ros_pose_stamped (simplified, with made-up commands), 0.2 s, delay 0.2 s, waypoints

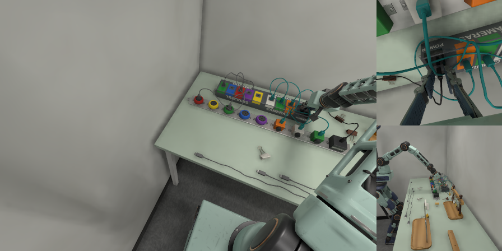R 742 -175 85, 58 -2 -82, 3 100 0, 26. Base. Camera -13 163 725, 53 22 -82, 38 -92 0
pose: {position: {x: 0.7419, y: -0.1754, z: 0.0847}, orientation: {x: 0.013, y: 0.953, z: -0.005, w: 0.304}}
gripper: {position: 0.0259}
base: {forward: 0.0000, left: 0.0000, turn_left: 0.000}

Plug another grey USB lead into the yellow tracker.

pose: {position: {x: 0.7385, y: -0.1748, z: 0.0913}, orientation: {x: 0.014, y: 0.954, z: -0.003, w: 0.299}}
base: {forward: 0.0001, left: -0.0001, turn_left: 0.000}
